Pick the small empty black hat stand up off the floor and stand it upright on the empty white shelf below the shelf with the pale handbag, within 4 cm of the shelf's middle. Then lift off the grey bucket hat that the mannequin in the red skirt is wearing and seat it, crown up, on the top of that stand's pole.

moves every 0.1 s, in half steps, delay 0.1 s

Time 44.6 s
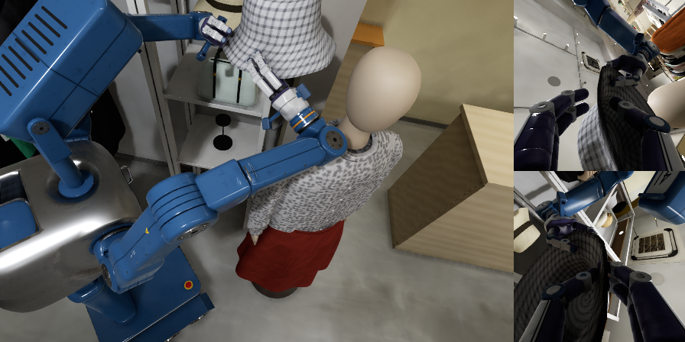C556 R508599387434465567455448428000t500493644i512505646m488504646e473615302 L494601408542463417579560513028t500523646i512477647m488478647e399613406

Lt500494500i500505500m500506500
Lt500494500i500505500m500506500
Lt500494500i500505500m500506500
Lt500494500i500505500m500506500
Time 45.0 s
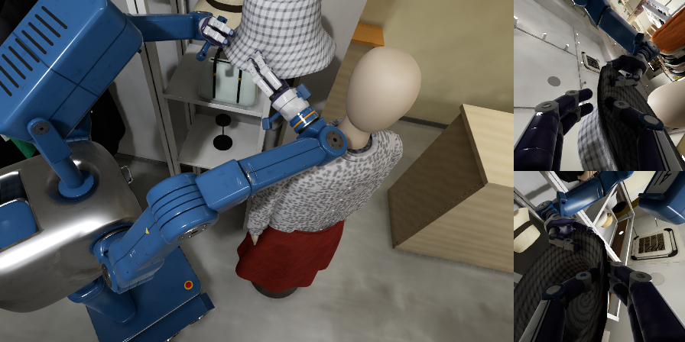C556 R509599387434465567455448428000t500493644i512505646m488504646e473615302 L494601408542463417579560513015t500515646i512483647m488485647e399613406

Lt500494500i500505500m500506500
Lt500494500i500505500m500506500
Ri500470480m500478488 Lt500495500i500505500m500506500
Lt500499500i500505500
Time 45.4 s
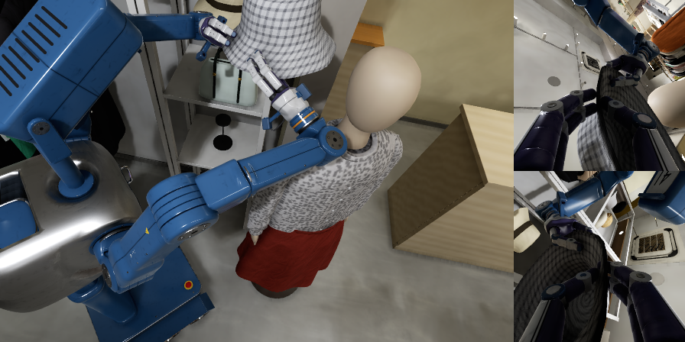C556 R508599387434465567455448428000t500493644i512505646m488504646e473615302 L494601408542463417579560513001t500509646i512489647m488492647e399613406

Lt500497499i500501500m500503499
Lt500485492i500509495m500511494
Lt500474484i500518490m500519489
Lt500468477i500524486m500525484
Rt500519490i500477486m500483491 Lt500469478i500523487m500525485
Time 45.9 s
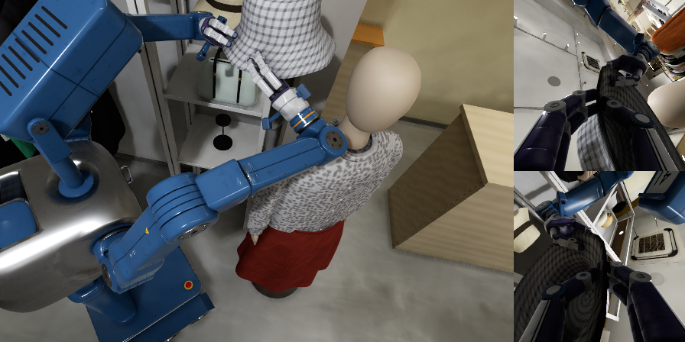C556 R508599387434465567455448428000t500493644i512505646m488504646e473615302 L494601408542463417579560513000t500506645i512492646m488494647e399613406

Rt500507497i500492496m500494497
Rt500499500i500501500m500501500 Lt500470479i500522488m500524486
Rt500497500i500503500m500503500
Rt500496500i500505500m500505500
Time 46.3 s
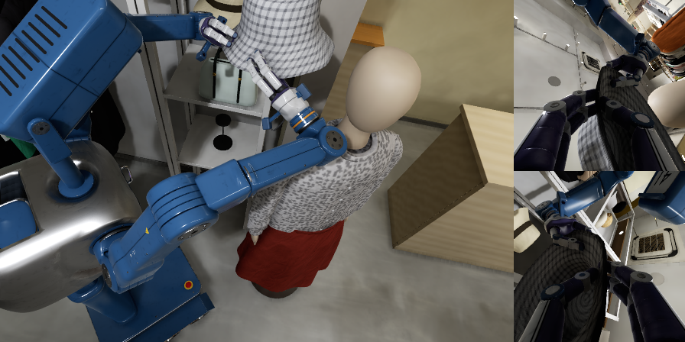C556 R508599387434465567455448428000t500490644i512507647m488505647e473615302 L494601407542463417579560513000t500506645i512492646m488495646e399613406

Rt500482500i500519499m500521499
Rt500473500i500523500m500524500
Rt500473499i500518500
Rt500481499
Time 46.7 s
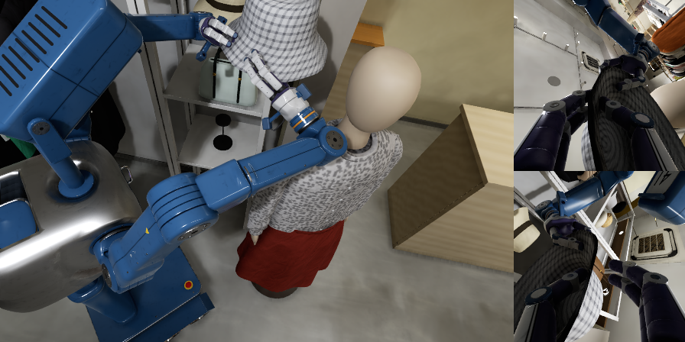C556 R509599387434465567454448428037t500470645i512525646m488524646e473615302 L494602408542463417579560513000t500505645i512491646m488495646e399613406

Rt500498500i500503500 Lt500471480i500524487
Rt500506501
hold
Rt500505501
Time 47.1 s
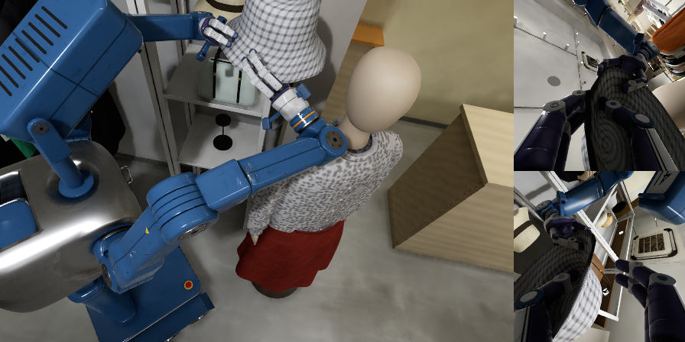C556 R508599387434465567454448428049t500463645i512530646m488530646e473615302 L494602408542463417579560513000t500505645i512491646m488495646e399613406

Rt500503501
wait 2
R497500494
R505510483
R514520469
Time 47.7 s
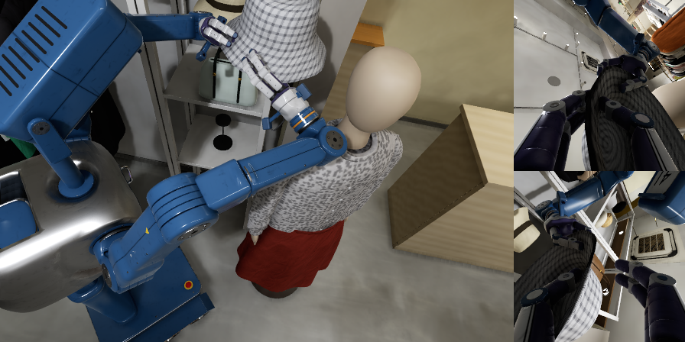C556 R509599387434465567454448428045t500467646i512530646m488530646e473615302 L494601408542463417579560513000t500505645i512491646m488495646e399613406

R522530455t500499499
R525534449
R523534451498502500500
R519528460
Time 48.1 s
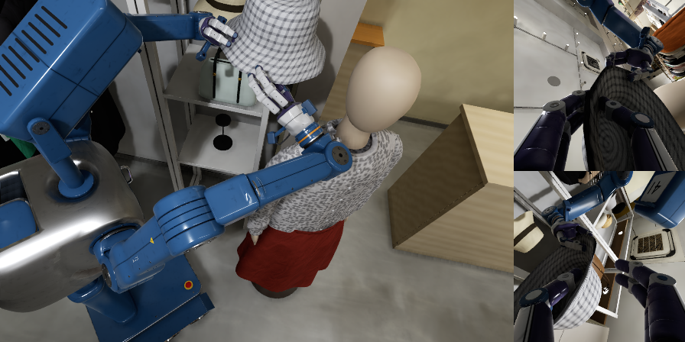C556 R513604380434464567455448428046t500466645i512530646m488530646e477617296 L494602408542463417579560513000t500505644i512491646m488495646e399613406

R510514476
R500504490500500500500t500503500 L494498499500500498500
hold
hold
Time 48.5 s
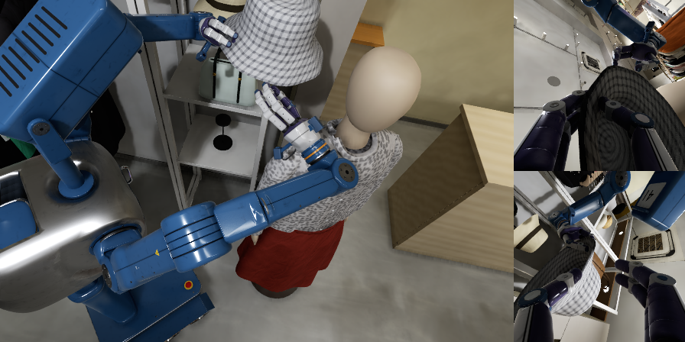C556 R516609375435465567454447428046t500467645i512530646m488530646e480619292 L494601407542463417579560513000t500505644i512491646m488495646e399613406

hold
hold
Lt500471481i500525486
R495496495
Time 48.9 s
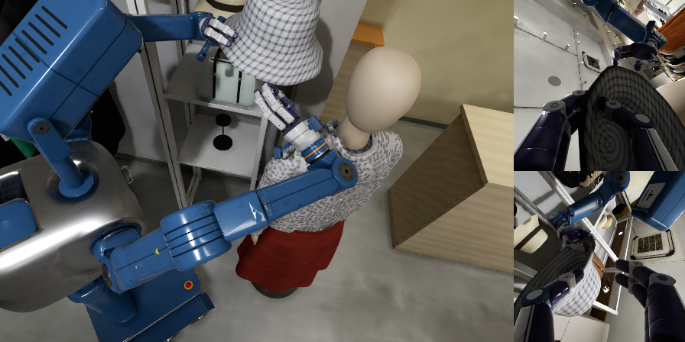C556 R516609375435465567455447428044t500469645i512530646m488530646e480619292 L494602408542462417579560512000t500505644i512491646m488495646e399613406

hold
hold
hold
L474490501500500490500
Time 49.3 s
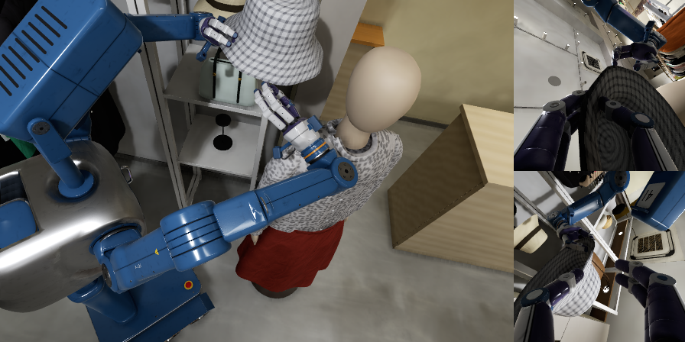C556 R516608375435465567455447428044t500469645i512530646m488530646e480619292 L494602408542462417579560512000t500505644i512491646m488495646e399613406

L448488506501500482500
L425500512500500478500
L415520514498500478500
L423554514497500484500
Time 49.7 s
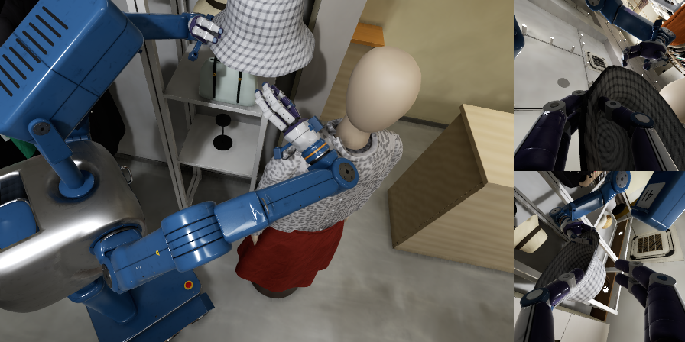C556 R516609375435465567455447428044t500469645i512530646m488530646e480619292 L484602410537457418585551512000t500505644i512491646m488495646e394612407

L441584511499498492500
R499500496 L466602504498494498500
L481610497498492502500
L488614490499492506500
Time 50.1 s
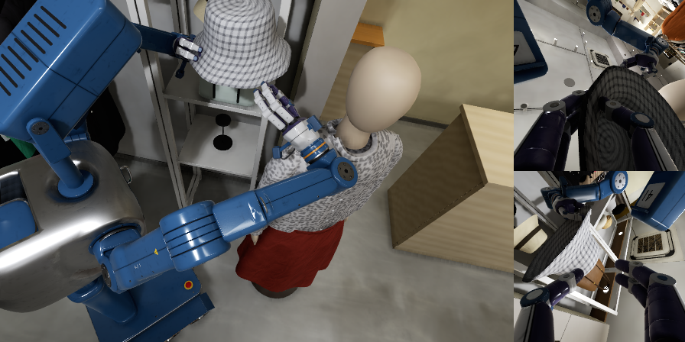C556 R516608375435465567455447428044t500469645i512530646m488530646e480619292 L474619412538453420587547514000t500505644i512491646m488495646e386611413

L490612488499490506500
L489610486499490504500
L489610484499490504500
L491612483499490506500
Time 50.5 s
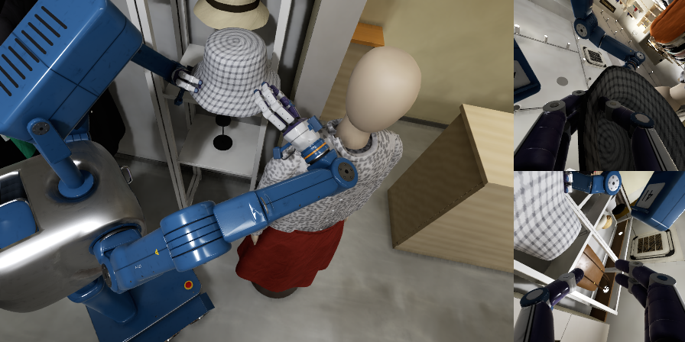C556 R516609375435465567455447428044t500469645i512530646m488530646e480619292 L472643410545453424584550519000t500505644i512491646m488495646e389614419

L493612483499488506500
L490612481497488507500
L490612479497488507500t500472481i500526485
L490610479500488508500
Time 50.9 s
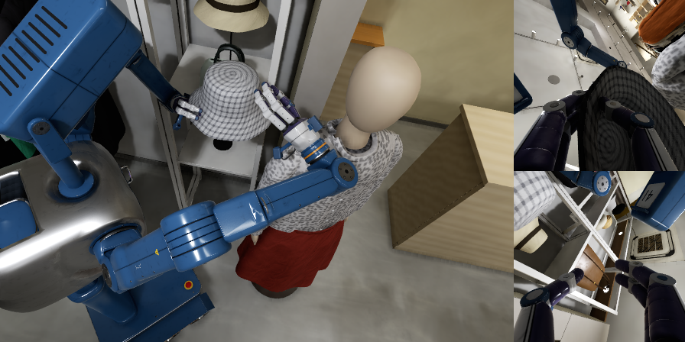C556 R516609375435465567455447428044t500469645i512530646m488530646e480619292 L471666406553453430580555524000t500505644i512491646m488495646e398621427

L488608480500488510500
L488610482500488510500
L489610484500488510500
L490610488500486512500
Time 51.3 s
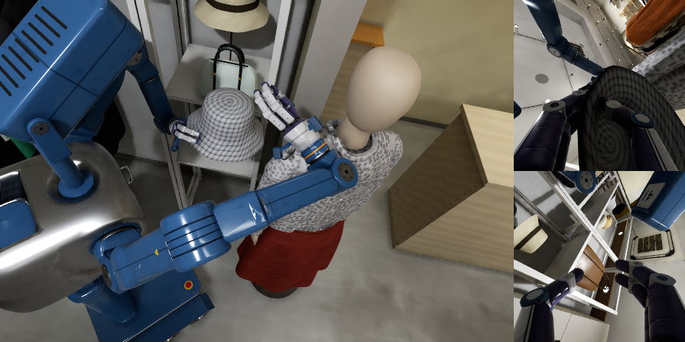C556 R516609375435465567455447428044t500469645i512530646m488530646e480619292 L470689403562456436574560530000t500505644i512491646m488495646e411634434

L492614491500484512500
L496612501502482512500
L498610509503480514500
L500610520503476514500
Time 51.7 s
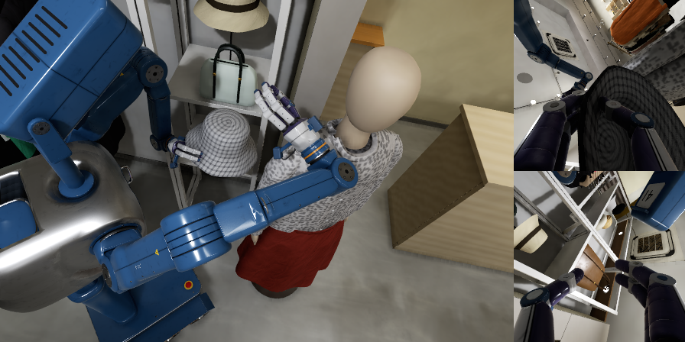C556 R516609375435465567455447428044t500469645i512530646m488530646e480619292 L470713403573461444564566538000t500505644i512491646m488495646e422652439

L503606528503474514500
L507598539505472513500
L510592551506470511500
L512582563508466511500
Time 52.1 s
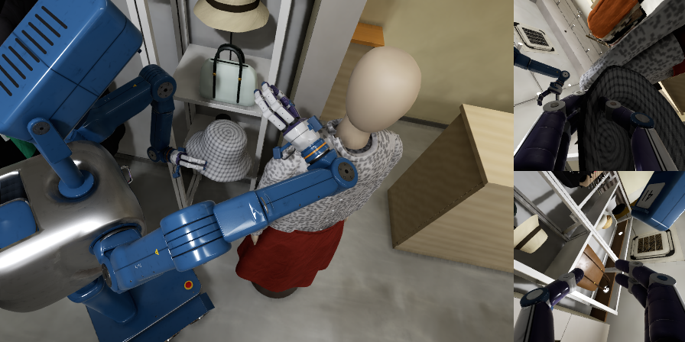C556 R516609375435465567455447428044t500469645i512530646m488530646e480619292 L472735410586469458550571550000t500505644i512491646m488495646e426671444

L516574572510464508500
L520560584509464506500
L523548589509464504500
L524536595509462504500
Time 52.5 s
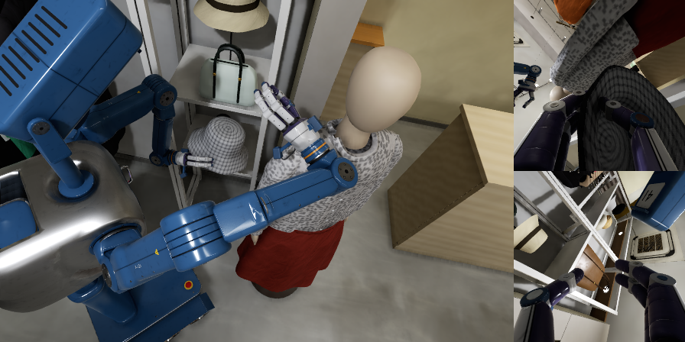C556 R516609375435465567455447428044t500469645i512530646m488530646e480619292 L477750427595475479532570564000t500505644i512491646m488495646e425683447

L527526599511462502500
L527516603510460498500
L528510605509460496500t500472482i500527484
L527506601507460497500
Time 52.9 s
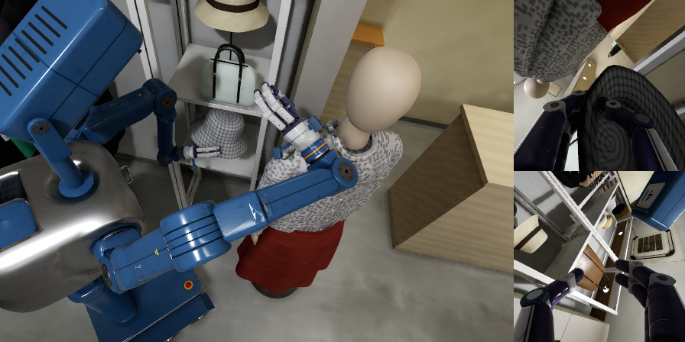C556 R516609375435465567455447428044t500469645i512530646m488530646e480619292 L483756449597476503514565575000t500505644i512491646m488495646e424688448

L527504599506460497500
L525502591504464497500
L521500581502466498500
L517498570502470498500
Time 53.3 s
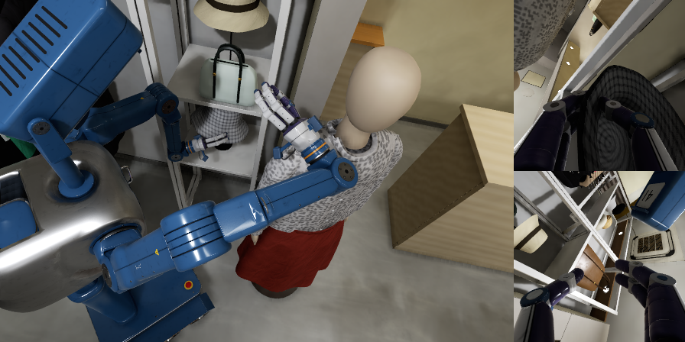C556 R516609375435465567455447428044t500469645i512530646m488530646e480619292 L488758469593473527495562578000t500505644i512491646m488495646e426692447

L514496563502472498500
L510496553500476498500
L508494541498480498500
L504492524
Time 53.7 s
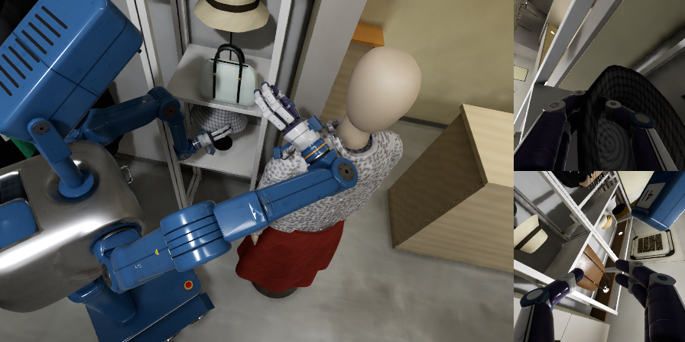C556 R516609375435465567455447428044t500469645i512530646m488530646e480619292 L491759483586472543482562576000t500505644i512491646m488495646e427695445

L501494506500494500500
L498494498
hold
hold
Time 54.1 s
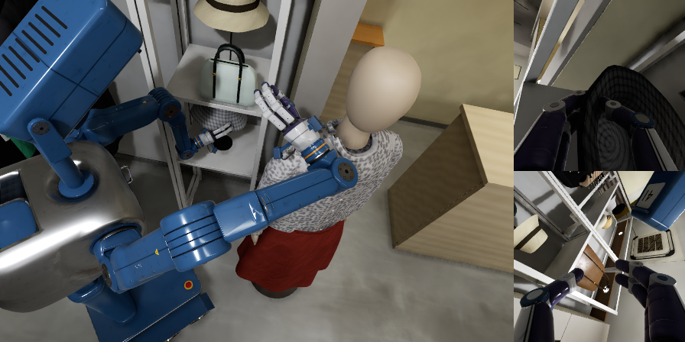C556 R516609375435465567455447428044t500469645i512530646m488530646e480619292 L492758485584472547479563575000t500505644i512491646m488495646e428695444

hold
L495522497
L495548497500500502500
L493566495498500502500
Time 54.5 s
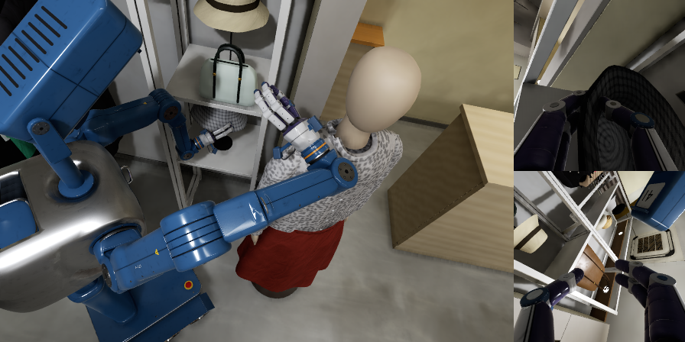C556 R516609375435465567455447428044t500469645i512530646m488530646e480619292 L492762485584472547479563575000t500505644i512491646m488495646e428696444

L493568495496500503500
L493566493
L495554493498498500500
L495544493498498500500
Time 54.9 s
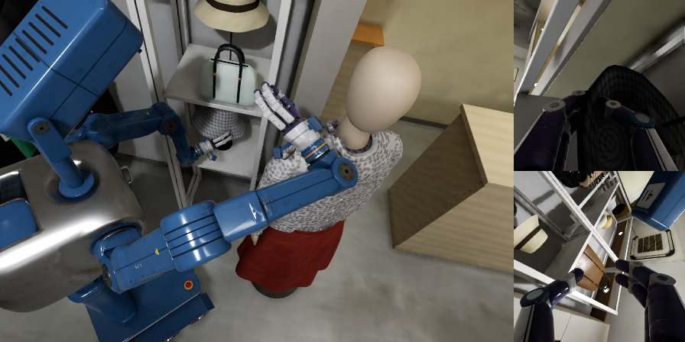C556 R516609375435465567455447428044t500469645i512530646m488530646e480619292 L491776485584473548479564574000t500505644i512491646m488495646e427710441

L495534495498500502500t500473483
L493518497498500502500
hold
L495496497
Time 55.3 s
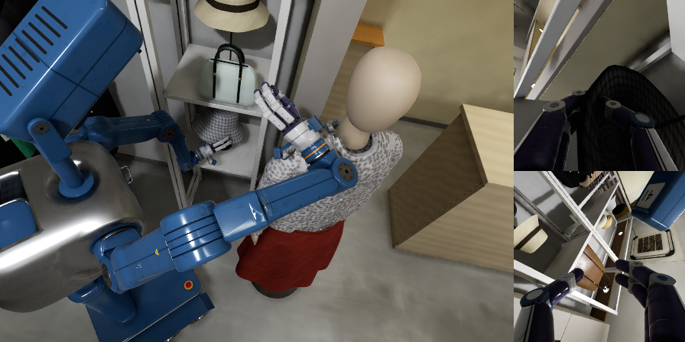C556 R516609375435465567455447428044t500469645i512530646m488530646e480619292 L491782484584475548478565572000t500505645i512491646m488495646e425718439

hold
L497496496
R497508494e535532544 L497506496e492536491
R497524496e535548544 L497522496e492552491
R497540496e535562544 L495540497e492570489
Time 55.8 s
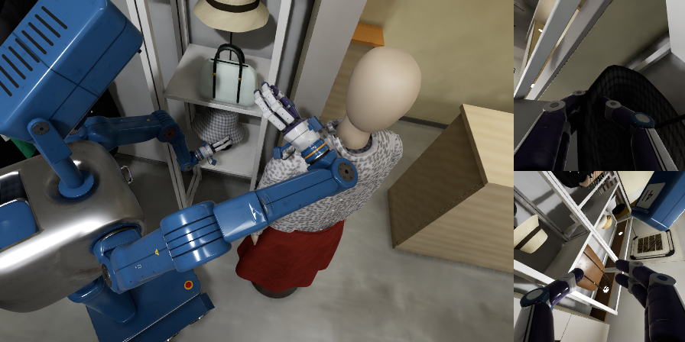C556 R516609375435465567455447428044t500469645i512530646m488530646e480619292 L491783484584475549478565572000t500505645i512491646m488495646e425718438

R497550496e535566544 L496548499e490580488
R497550496e534566542 L498546498e490578488
R495546495e534566542 L497542496e492574489
R495538495e532564543 L495536497e494566491
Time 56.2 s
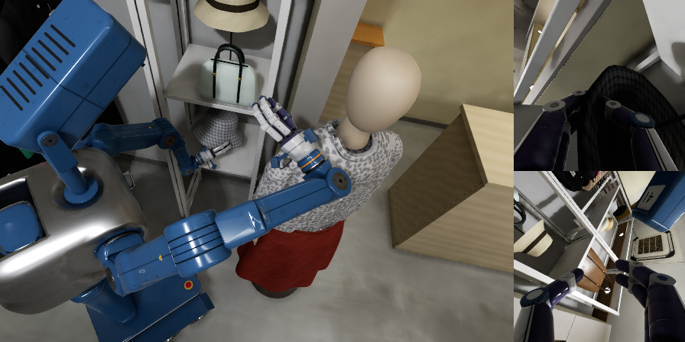C556 R516619375435465567455447428044t500469645i512530646m488530646e480628292 L491793484584475549478565572000t500505645i512491646m488495646e425729438

R495532495e531564545 L495530497e497558494
R497518496e531552545 L495514497e497542496
hold
hold
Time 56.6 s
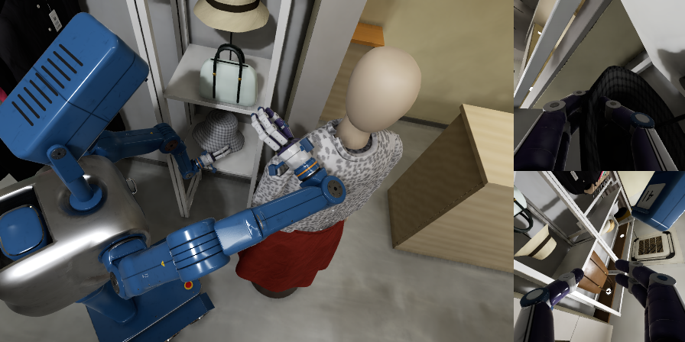C556 R516626375435465567455447428044t500469645i512530646m488530646e480636292 L491800484584475549478565572000t500505645i512492646m488495646e425735438

hold
R495498495
Lt500477486i500524486m500521488
Lt500490495i500510495m500509496
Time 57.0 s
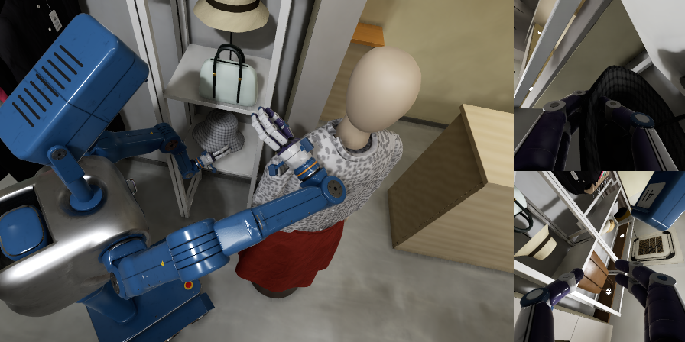C556 R516626375435465567455447428044t500469645i512530646m488530646e480636292 L491800484584475549478565572000t500505645i512492646m488495646e425735439

Lt500501500i500499500m500499500
Lt500503500i500497500m500497500
Lt500504500i500496500m500495500
Lt500515500i500486500m500485500
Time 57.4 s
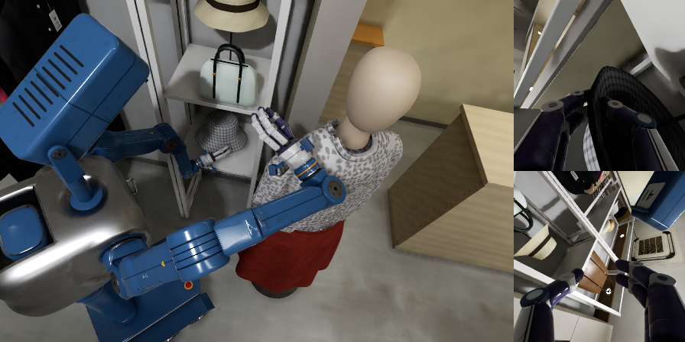C556 R516626375435465567455447428044t500469645i512530646m488530646e480636292 L491800484584475549478565572001t500508645i512488646m488493646e425735439

Lt500522499i500479499m500482500
Lt500516500i500487500
Li500496500
Lt500501500
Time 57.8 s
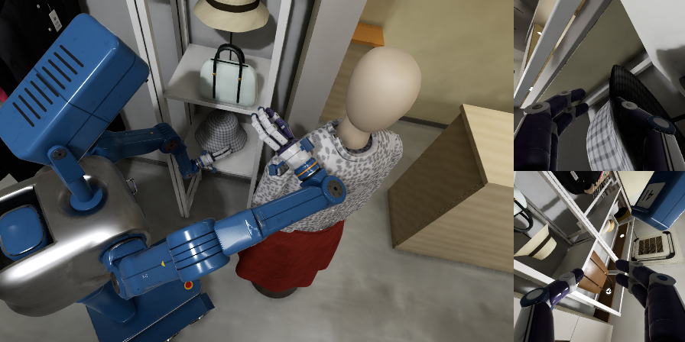C556 R516626375435465567455447428044t500469645i512530646m488530646e480636292 L491800484584475549478565573036t500527645i512472646m488476646e425735439

Lt500499500
L490504488
L479514475
L466524460
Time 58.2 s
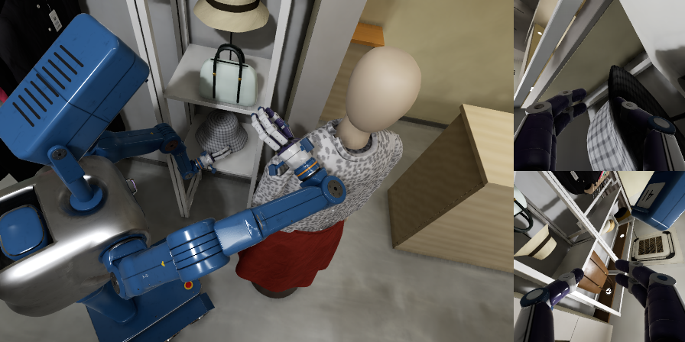C556 R516626375435465567455447428044t500469645i512530646m488530646e480636292 L490801483584475549478565573036t500527645i512474646m488474646e425735438

L460528449500500498500
L464524440
L473514434
L482504436500500500500
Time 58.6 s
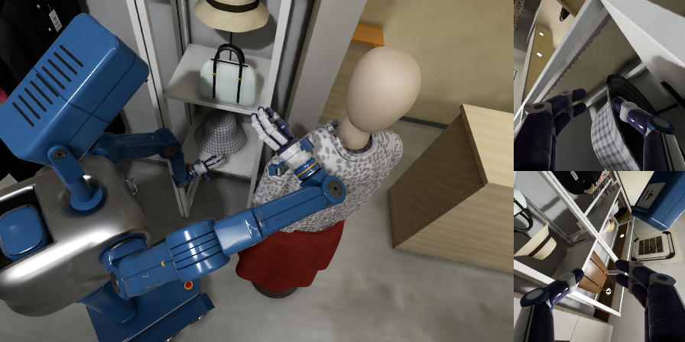C556 R516626375435465567455447428044t500469645i512530646m488530646e480636292 L483806473584475549478566572036t500527645i512474646m488474646e425740435

L487500443
L491498463
L495498483
hold
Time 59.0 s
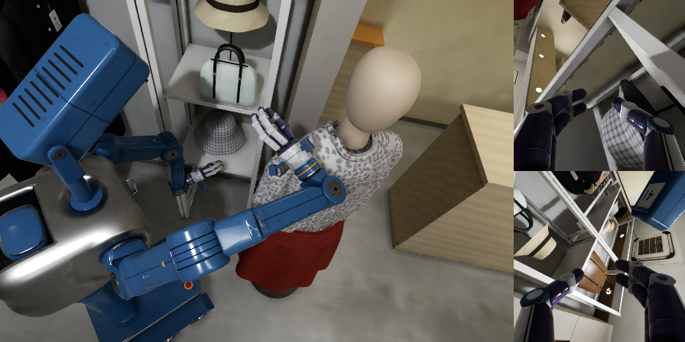C556 R516626375435465567455447428044t500469645i512530646m488530646e480636292 L481807463584475549478566572036t500527645i512474646m488474646e428740432

hold
hold
hold
hold
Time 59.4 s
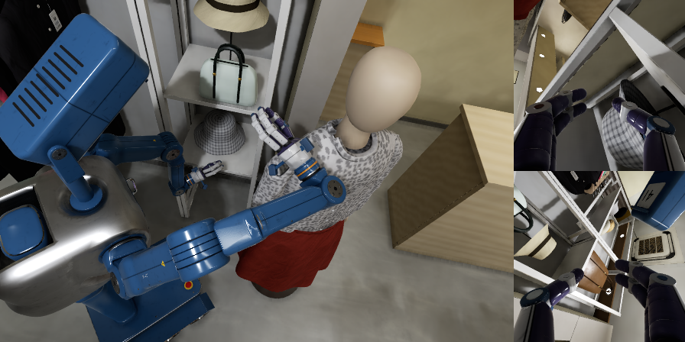C556 R516626375435465567455447428044t500469645i512530646m488530646e480636292 L481807463584475549478566572036t500527645i512474646m488474646e428740431

hold
hold
hold
hold
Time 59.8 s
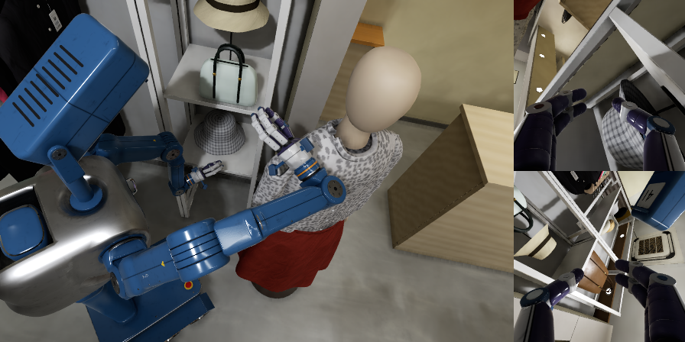C556 R516626375435465567455447428044t500469645i512530646m488530646e480636292 L481807463584475549478566572036t500527645i512474646m488474646e428740431

done
